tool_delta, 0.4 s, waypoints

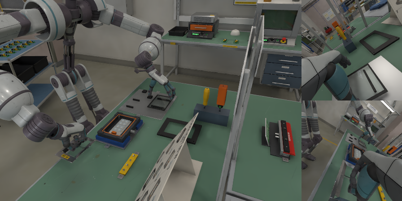R -353 677 741, 7 99 8, 59 -10 80, 0, tips 24 49 133, 28 66 136, 9 56 79. L 40 679 1193, 2 100 -1, -91 2 41, 119, tips 21 17 150, 30 -133 152, 6 -133 153. Base. Camera 1550, -2 51 86, 100 3 0

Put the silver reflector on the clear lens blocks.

R493591480499501498500t504521486i505480486m500500500 L500500500t500500500i500500500m500500500 B500500500
